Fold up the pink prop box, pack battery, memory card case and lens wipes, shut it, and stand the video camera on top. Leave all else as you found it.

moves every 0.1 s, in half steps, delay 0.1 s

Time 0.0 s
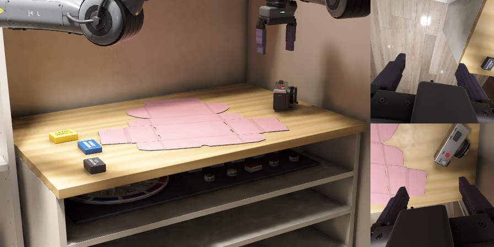C517 R566586699500600500586500550094e597538614 L384587568500600500586500550094e468538533

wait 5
R487508493504504493460 L528506522503500507460e526510504
R475516484510510484460 L558514545506500511460
R471522475513514480460 L581522559507500516460
R465524472513514478500 L590524567507500516500
R459526473513514478500 L591522571507500516500
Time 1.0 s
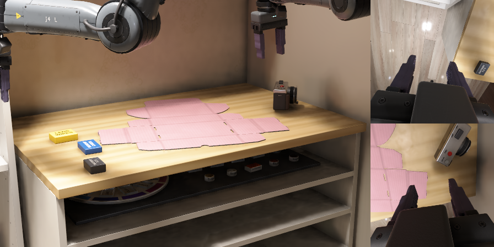C517 R562589696510599506589488544054e600539614 L395590577492600503586506550054e478542531

R458526475512514482500 L589520573507500516500
R461526473510512484500 L591522571508500512500
R461526471507508487500 L591522569506502510500
R459524473506506491500 L591522571505502505500
R459524473505506495500 L591522571503500503500
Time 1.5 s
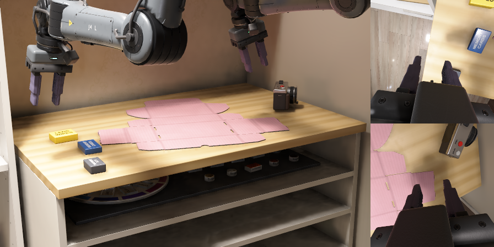C517 R551597689528595513590469531040e600536619 L421596597479597509585514551040e487545520

R461526473502502500500 L590522573504500501500
R459526473499500504500 L591522571503502497500
R461528473496498507500 L591522569502502492500
R462530475493494513500 L592520573500502490500
R466534476490492516500 L592522573499500487500
